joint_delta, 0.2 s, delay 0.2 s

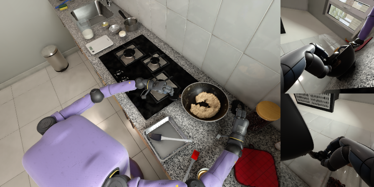R joints 110 62 -120 52 75 42 33, 739 -562 92, 94 15 -31, 30 5 95, 11, tips 18 26 105, 26 53 106, 7 53 106. L joints 95 -6 -73 46 -27 25 95, 669 -201 92, 29 -78 -56, -8 56 -82, 1, tips 14 -30 103, 26 -47 106, 7 -47 106. Torso joints 198. Camera 201 -420 891, 39 39 -83, 57 -81 -12

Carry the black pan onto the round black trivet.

R502500497499497495501536t499485500i500522499m500521499 L501504499503499500502550t503529502i500477501m500478501
